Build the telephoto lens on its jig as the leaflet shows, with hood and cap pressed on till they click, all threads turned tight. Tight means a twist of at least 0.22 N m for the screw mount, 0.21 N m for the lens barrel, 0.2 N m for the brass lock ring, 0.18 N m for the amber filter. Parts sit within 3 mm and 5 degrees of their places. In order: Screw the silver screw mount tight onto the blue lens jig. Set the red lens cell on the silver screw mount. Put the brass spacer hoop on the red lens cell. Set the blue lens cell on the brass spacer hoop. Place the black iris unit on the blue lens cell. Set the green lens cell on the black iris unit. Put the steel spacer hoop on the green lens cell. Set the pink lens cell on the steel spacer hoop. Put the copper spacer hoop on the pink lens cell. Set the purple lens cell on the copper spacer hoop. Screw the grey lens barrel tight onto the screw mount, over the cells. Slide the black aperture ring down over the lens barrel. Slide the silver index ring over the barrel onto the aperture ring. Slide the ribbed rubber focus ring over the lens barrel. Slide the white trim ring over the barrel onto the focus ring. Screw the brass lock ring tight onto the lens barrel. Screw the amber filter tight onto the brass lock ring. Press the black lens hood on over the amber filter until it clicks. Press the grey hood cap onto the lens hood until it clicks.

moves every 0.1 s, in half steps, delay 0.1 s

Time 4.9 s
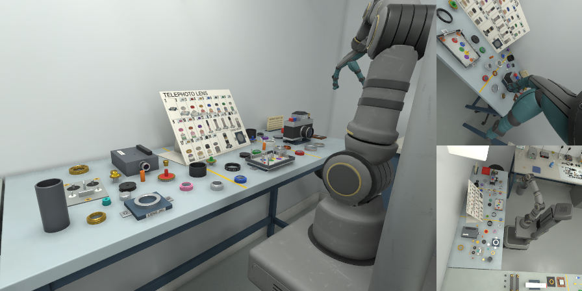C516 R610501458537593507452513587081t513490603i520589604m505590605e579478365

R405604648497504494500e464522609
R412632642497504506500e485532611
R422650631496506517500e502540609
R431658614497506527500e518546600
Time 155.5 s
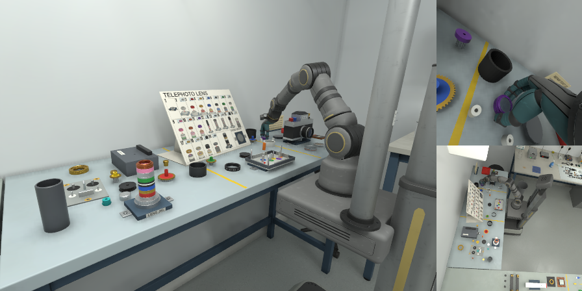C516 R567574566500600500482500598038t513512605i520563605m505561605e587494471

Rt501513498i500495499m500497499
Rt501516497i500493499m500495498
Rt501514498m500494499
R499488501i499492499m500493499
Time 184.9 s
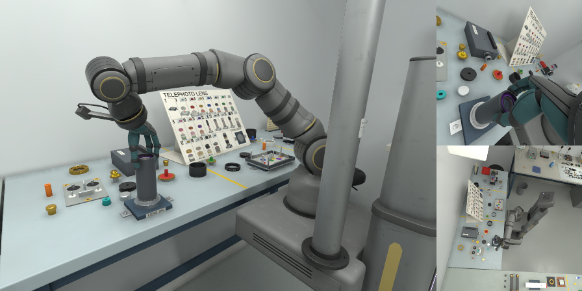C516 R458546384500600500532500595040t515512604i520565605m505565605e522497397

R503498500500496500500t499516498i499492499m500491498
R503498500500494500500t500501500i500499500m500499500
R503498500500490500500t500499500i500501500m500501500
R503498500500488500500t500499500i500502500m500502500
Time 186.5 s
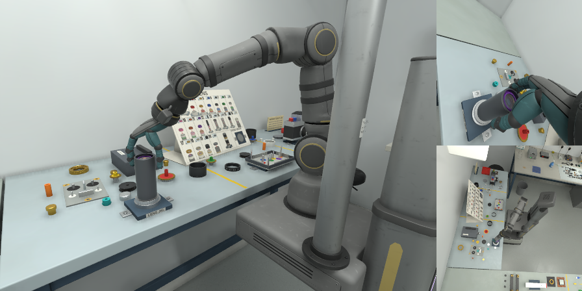C516 R459547384502600500403502523059t513503605i520575606m505575605e558478401

R496494504498398504500
R496496504498394504500
R497496503499384501500
R499496501499374501500
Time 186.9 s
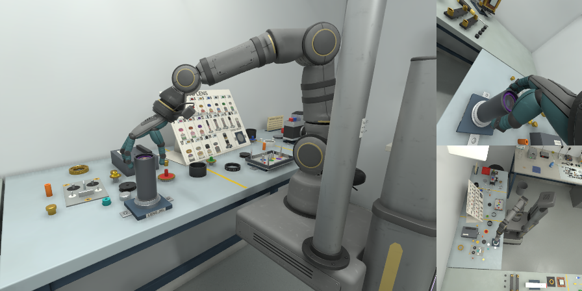C516 R459546384501600501409501458059t513503605i520575606m505575605e555479405

R499496501499366501500e411546605
R500498503499364501500
R500498503499364501500
R501500504499366501500
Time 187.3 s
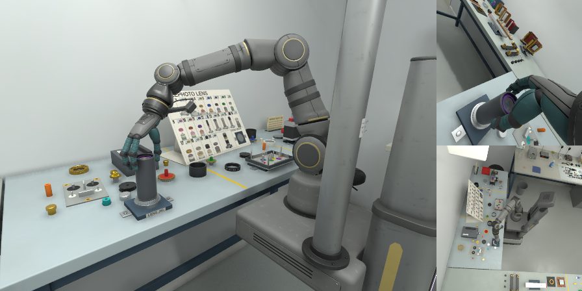C516 R459546384500600501454501411059t513503605i520575606m505575605e544484418

R501500504500366500500
R501502504500372500500
R501502504501408499500
hold
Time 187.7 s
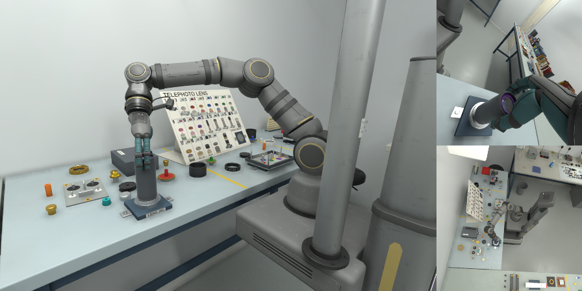C516 R458546384499600500529500404059t513503605i520575606m505575605e525499424

hold
hold
hold
hold
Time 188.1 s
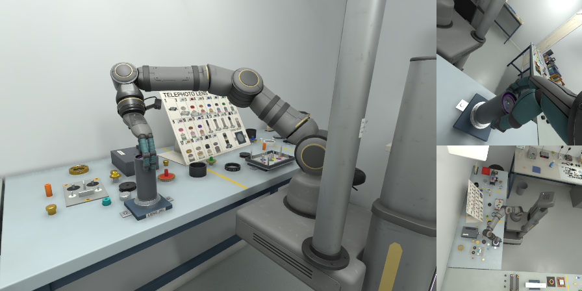C516 R459546384500600500549500413059t513503605i520575606m505575605e520504421

Rt499504500i500496500m500495500
hold
Ri500496500m500495500
Rt500504500i500496500m500495500
Ri500495500m500495500
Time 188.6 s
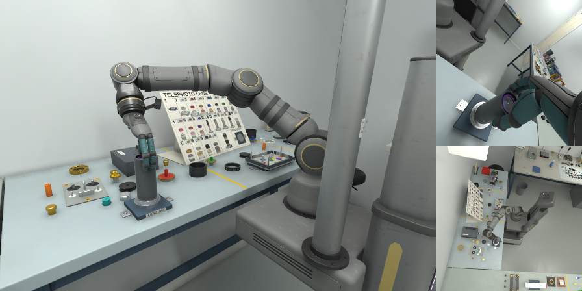C516 R459546384500600500549500413052t513507605i520571606m505571605e520504421

Rt500504500i500495500m500495500
Rt500504500i500495500m500495500
Rt500499500i500495500m500501500
Rt500505499i499497499m500498499
Rt501516498i499493499m500493498
Rt502526495i499489498m500487497
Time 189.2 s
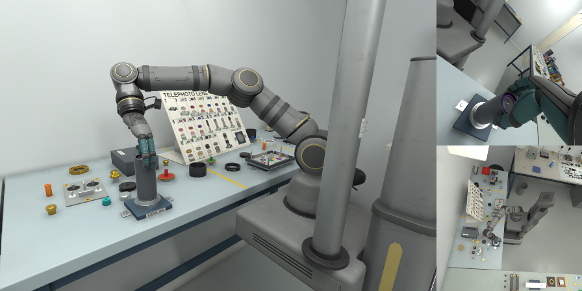C516 R459546384500600500549500413042t513511604i520565605m505566605e520504421

Rt502527494i499487498m500487497
R501498501500522500500t502528493i499485497m500485496
R500498500500564500500t501527493
R501498501499604501500i498485497
R501498501499628501500
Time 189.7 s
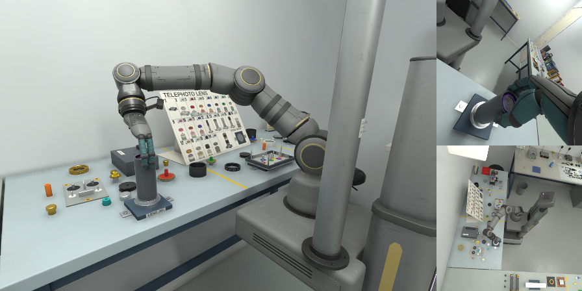C516 R458546384500600501538501407041t513512604i521565605m506565605e523501422

R501498501497636500500
R501498501499638499500
R500500503500638500500
R501500504500640500500t504528493
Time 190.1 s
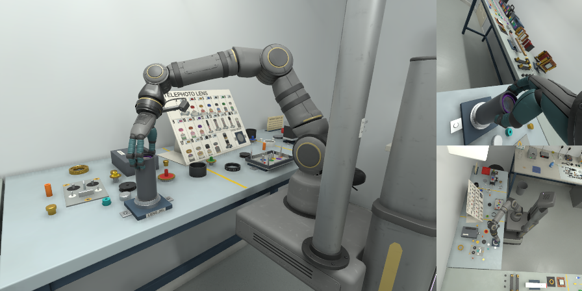C516 R459546384500600500465500406041t511512604i521564605m506565605e541486421

R501500504500634503500
R501498504500624503500
R503500506500612500500
R503500503500606500500
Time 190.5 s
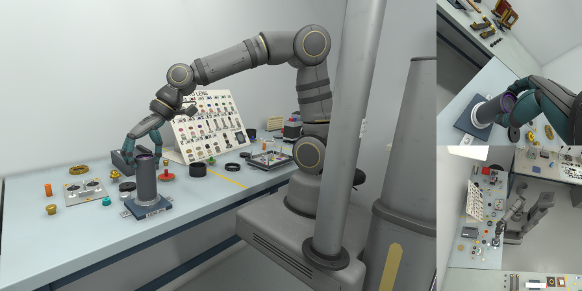C516 R458546384501600500409501458041t512512604i521565605m506566605e556478404

R503500503500602500500
R503500503500606500500
R503498503501616501500t504526494i498484497m499483496
R503498503503628500500
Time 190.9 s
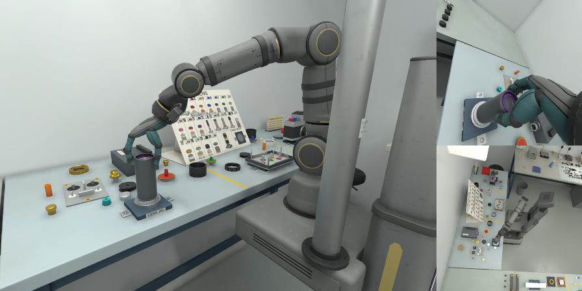C516 R458546384501600498403502524041t513513604i521566605m506567605e557478401

R501498504504636502500
R500498503504638502500
R501498501503640500500
R501498501501640499500
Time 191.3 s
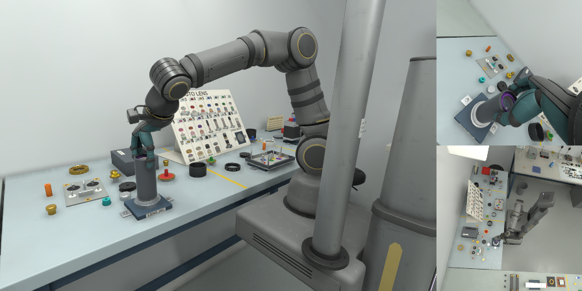C516 R458546384500600498447501585041t515512605i521565605m506566605e539484403

R503500500503640497500
R503500500503626497500t500527493m499485496
R504500499503584497500
R503498500501542499500
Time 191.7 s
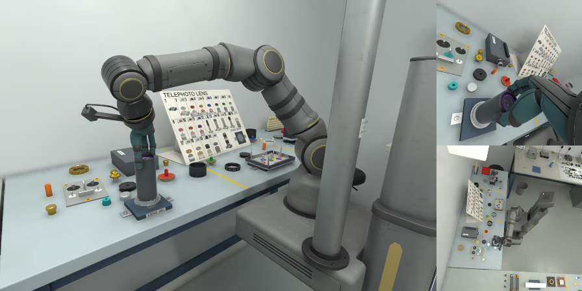C516 R458546384500600499513501599041t515512605i521565605m505565605e525493399

hold
hold
R503498500500500500500
Rt500525494i498486497m500487496
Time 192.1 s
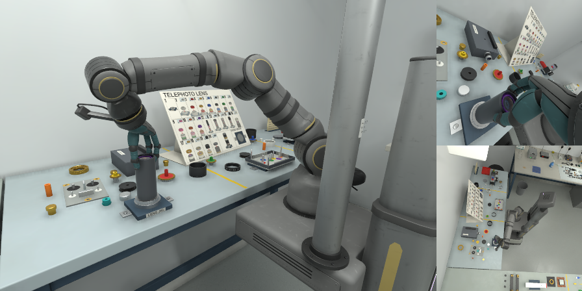C516 R458546384500600500532500595041t514512605i521565605m505565605e522497397

R503498500500498500500t500511498i499494499m500494498
R503498500500494500500t500499500i500501500m499500500
R503498500500490500500t500499500m500501500
R503498500500484500500t500499500i500502500m500502500
R501500501500456500500t500499500i500502500m500502500
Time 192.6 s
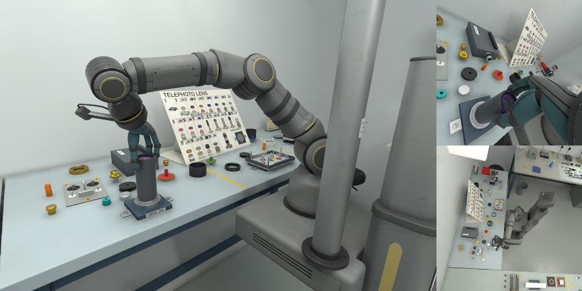C516 R458546384500600500529500596045t515510605i521567605m505567606e522497397

R501500501500420500500t500497500i500503500m500504500e555452528
R501498501499388501500t499492500i500509500m500508500
R501498501500372500500t498494500i499507500
R501498501500366500500i499504500m500504500
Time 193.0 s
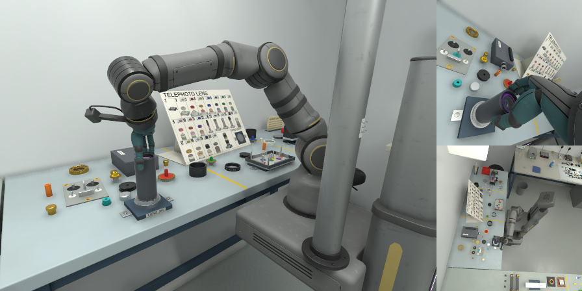C516 R458546384500600499484501599055t514505605i521573606m505573606e529490400

R501500501501364501500t499500500
R503500503501366501500
R504500502500368500500
R503498500500376500500
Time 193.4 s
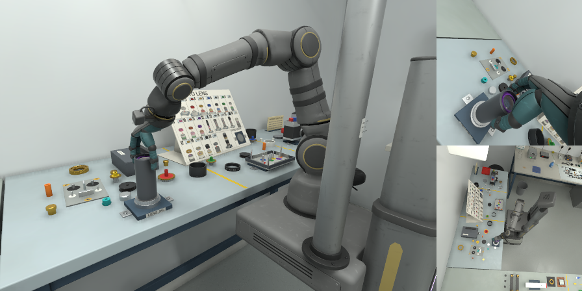C516 R459546384501600500419501559059t513504605i520575606m505575606e548480403

R499496501499386501500
R497496503498394504500
R494496505498396504500
R494494505498394504500
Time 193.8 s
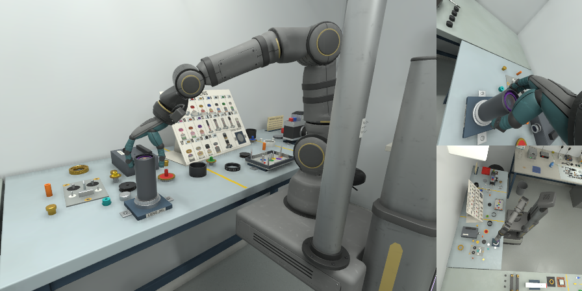C516 R459547384502600500401502490059t513504605i520575606m505575606e559478401

R496496504499388501500
R499496501499378501500e442522582
R500496500497370503500
R499496501497364503500
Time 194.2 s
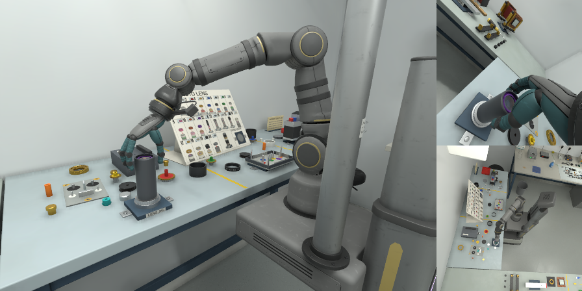C516 R459546384501600501428502430059t513504605i520575606m505575606e551481412

R500496503497364503500
R500498503499364501500
R501500504500364500500
R501502504500364500500
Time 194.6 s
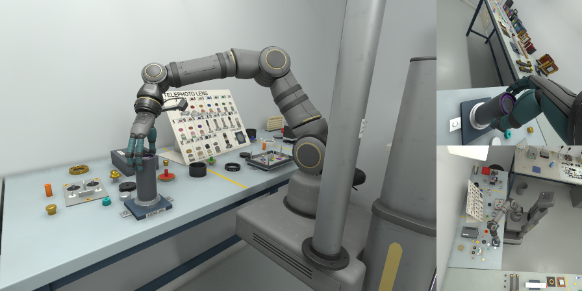C516 R458546384499600500499500400059t513504605i520575606m505575606e533493425

R501504504499386499500
R501502504500426497500
hold
hold
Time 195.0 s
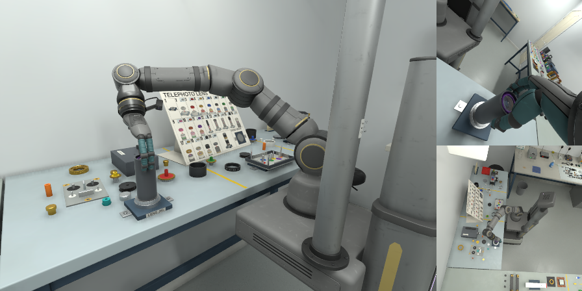C516 R458546384500600500548500412059t513504605i520575606m505575606e519505422

R503498500
hold
hold
hold
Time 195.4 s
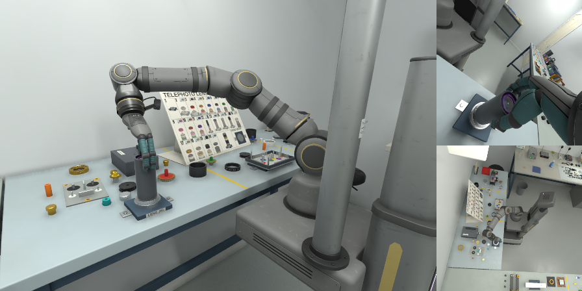C516 R458546384501600500549500413059t513504605i520575606m505575606e519505421

Rt500504500i500496500m500495500
hold
Rt500504500m500495500
Rt499504500i500496500m500495500
Rt499504500i500496500m500495500
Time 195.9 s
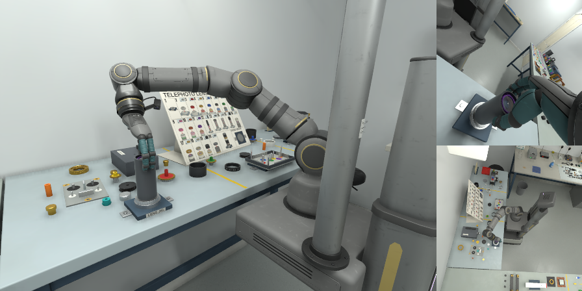C516 R459546384501600500549500413051t513507605i520572606m505570606e519505421

Ri500496500m501495500
Rt500499500i500495500m501494500
Ri500495500m500499500
Ri500495500
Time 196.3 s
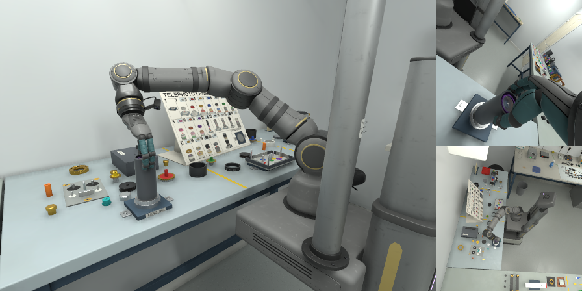C516 R459546384501600500549500413045t513508605i520565606m505566606e519505421

Rt500504500i500498500m500497499
Rt501515499i499494499m500491498
Rt502525495i499488497m500487496
R500498503499520501500t502528494i499486497m499486496
R500498503499560501500t502528493i499485497m499484495
R501498501499600501500
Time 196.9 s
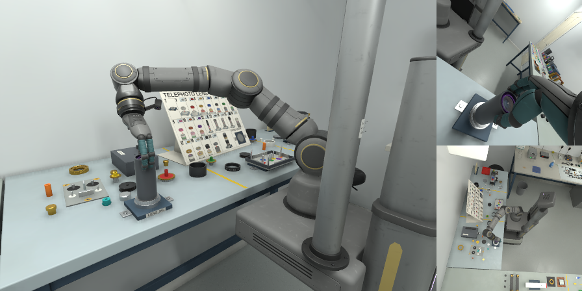C516 R458546384500600500544500410041t513511605i520564605m505564605e520504422

R503498503500626500500m500484495
R503498503500636500500
R503498503500640500500
R503500503500640500500
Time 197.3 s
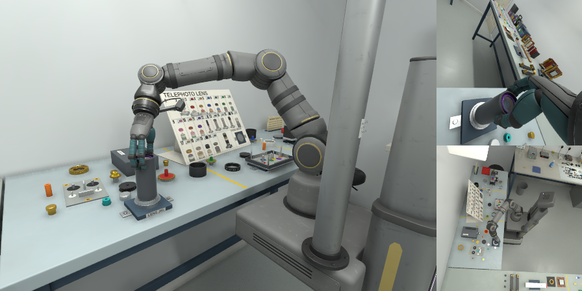C516 R458546384500600500477500403041t511511604i521564605m505564605e536491424

R503500503500640500500
R503500506499634501500
R503498506499624501500t506528494
R504500504499614501500
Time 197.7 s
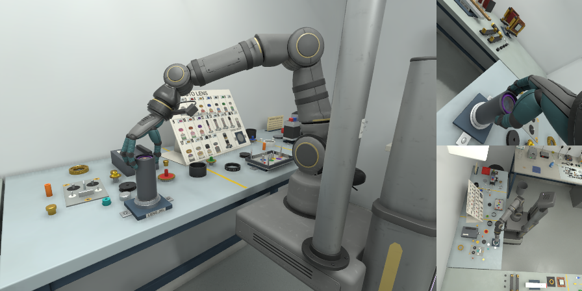C516 R458546384500600500415500447041t511511604i521564605m505564605e553480409

R506500503500606500500
R506500500500604500500
R506500500500604500500
R504500499501614501500i497483496
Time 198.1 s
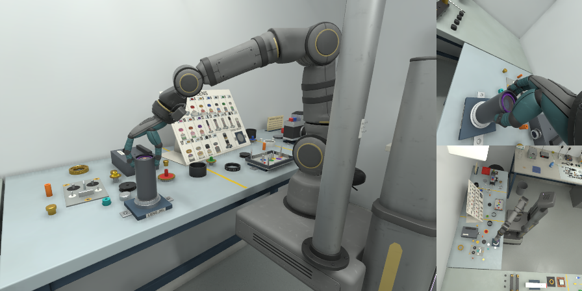C516 R458546384501600499400501506041t513512605i521565605m506565605e559478401

R503498500501626501500
R503498500503636503500
R501498501503640503500
R503498500501640501500
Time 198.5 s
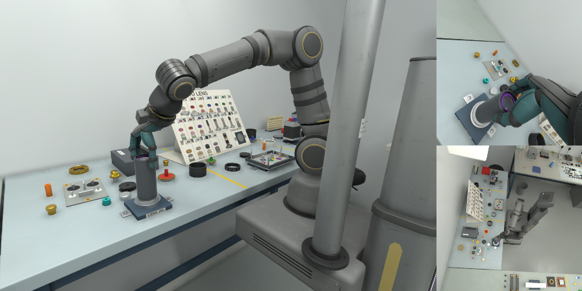C516 R458546384501600499428501570041t514512605i520566605m505565605e550480403

R501498499503640500500
R501498499501640499500
R503500500501632499500
R504498499501594499500
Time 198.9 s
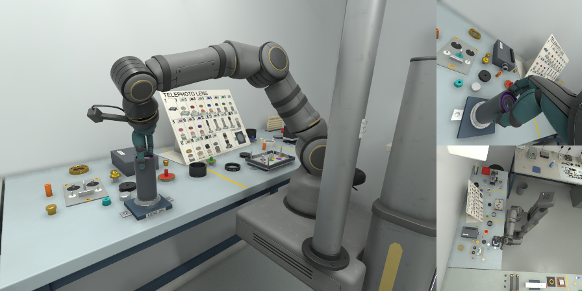C516 R458546384499600499509501600041t514512605i519565605m505564605e526493399

R504498499501552499500
R501498499501520499500t502527493i499484497
hold
hold
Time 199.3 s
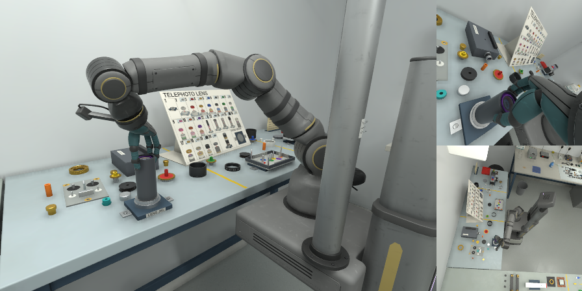C516 R458546384500600500531500595041t514511605i520565605m505564605e522497397

hold
R501498499500496500500t500514498i499492499m500492498
R501498499500494500500t501500500i499500500m500499500
R501498499500490500500t500499500i500501500m500501500
R500498500500480500500t500498500i500501500m500501500
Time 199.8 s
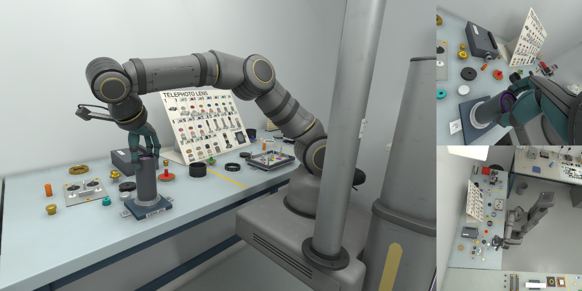C516 R458546384500600500530500596043t514510605i520566606m505565606e522497397

R501498501499446501500t499498500i500501500m500502500
R501498501499410501500t500497500i500502500m500502500
R501498501500382500500t499493500i500508500m500508500
R501498501501370501500t499494500m500509499
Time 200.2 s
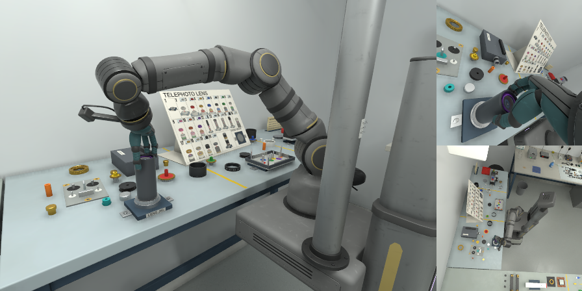C516 R458546384499600499505501600047t514508605i520568606m505568606e527492399

R501498501501366501500t499496500i500505500m500506500
R503500503500364500500t499499500i500501500m500501500
R504500502501366499500m500499500
R503500500500370500500
